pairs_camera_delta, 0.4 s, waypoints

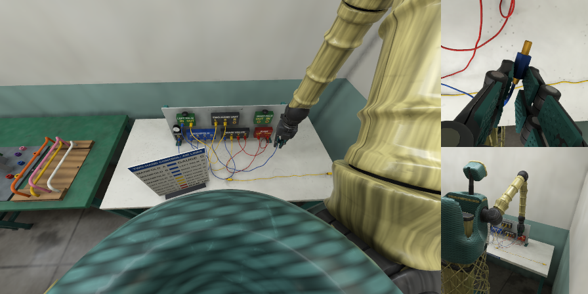R 310 -24 782, 3 52 86, 95 24 -18, 14. Base. Head -10 55. Camera 866, 0 -57 -82

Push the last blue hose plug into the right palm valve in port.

position x=-18 y=-42 z=+7 rotation rx=-0.1 ry=-9.1 rz=-12.6 grip=-14
